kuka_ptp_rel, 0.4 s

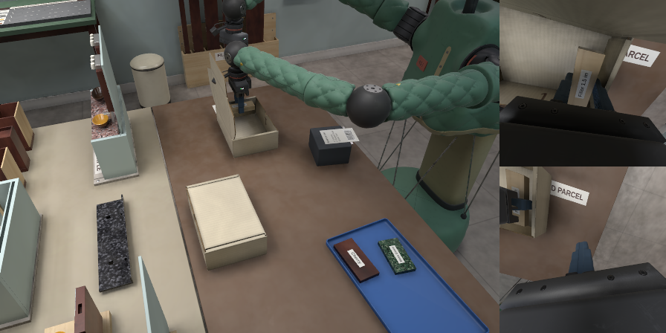R joints 120 46 -116 94 110 -78 11, 847 -285 162, 8 9 -99, 51 -86 -3, 0. L joints 96 13 -92 76 95 -90 64, 875 -106 70, 0 1 -100, 2 -100 -1, 37. Torso joints 454. Base. Camera 1164 1107 845, -19 -73 -65, -96 28 -2

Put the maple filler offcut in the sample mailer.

R: PTP_REL {A1 0.12, A2 0.11, A3 0.04, A4 0.06, A5 0.04, A6 -0.08, A7 -0.02}
L: PTP_REL {A1 -2.04, A2 -0.12, A3 -1.42, A4 0.25, A5 -1.55, A6 2.30, A7 0.32}
L: GRIP(25.6)
SET_torso({t1 -1.2})
SET_base({forward 0.0, left -0.1, turn_left -0.05})
